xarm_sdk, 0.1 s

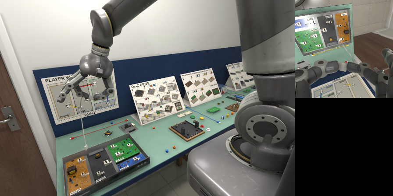R 498 348 1180, 20 32 -93, 14 93 35, 15, tips 0 -22 159, 30 94 176, 0 16 160, -30 95 176. Base. Camera -79 402 1380, 82 -44 -37, -49 -87 -5
arm.set_servo_cartesian([498.5, 348.4, 1180.0, 159.4, 8.3, 168.5])
arm.set_gripper_position(83)
arm.move_thumb(0.0, -22.4, 158.7)
arm.move_index(30.3, 94.4, 176.0)
arm.move_middle(0.0, 15.8, 160.3)
arm.move_ring(-30.3, 95.2, 176.3)
base.move(0.0, 0.0, 0.0)

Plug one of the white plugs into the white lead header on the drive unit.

arm.set_gripper_position(3)
arm.move_thumb(0.0, -14.6, 154.7)
arm.move_index(30.3, 95.4, 176.3)
arm.move_middle(0.0, 4.8, 155.1)
arm.move_ring(-30.3, 95.1, 176.4)
